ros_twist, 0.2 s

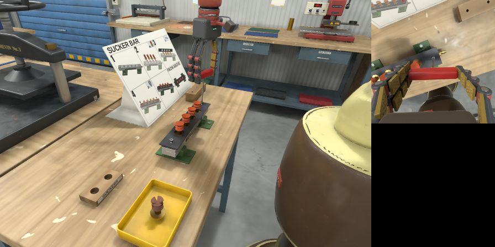R 479 -197 179, 1 0 -100, -46 -89 -1, 88. Camera 368 554 445, 19 -83 -53, -97 -24 2

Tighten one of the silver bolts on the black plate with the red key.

twist: {linear: {x: 0.000, y: 0.000, z: 0.000}, angular: {x: 0.02, y: -0.02, z: -2.23}}
gripper: {position: 0.076}
